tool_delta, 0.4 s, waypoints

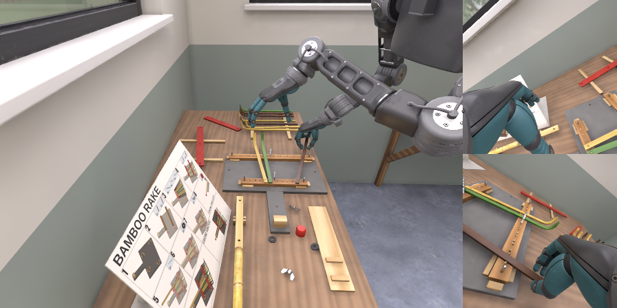R 322 623 1044, -3 100 -1, -96 -3 29, 16, tips 15 32 124, 24 62 125, 6 62 125, -10 40 62. L 120 369 779, 0 100 0, 99 0 14, 96, tips 15 12 123, 21 -106 124, 4 -106 125, -13 -107 122. Base. Camera 650, 0 54 84, 100 0 0

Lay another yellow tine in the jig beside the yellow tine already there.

R500500487500500500501t500499500i500500500m500500500r500501504 L500500500 B500500500
